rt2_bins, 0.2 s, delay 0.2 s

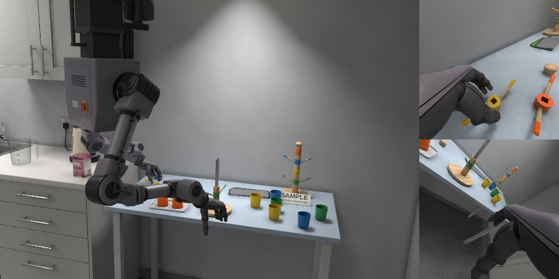R 303 -328 914, 17 -17 -97, 97 22 13, 96, tips 15 -12 123, 26 105 124, 5 106 125, -11 40 66, -27 37 59. L 516 432 847, 11 -44 -89, -97 -25 0, 48, tips 15 -15 125, 23 -78 126, 5 -78 125, -11 -40 66, -27 -38 59. Base. Camera -614 -1336 1568, 64 74 -22, 76 -65 3

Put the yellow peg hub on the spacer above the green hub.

0 128 128 128 128 128 128 0 128 128 128 128 128 128 128 128 128 128 128 128 128 128 128 128 127 126 128 128 128 128 128 128 128 128 128 128 128 128 128 128 128 128 128 128 128 128 128 128
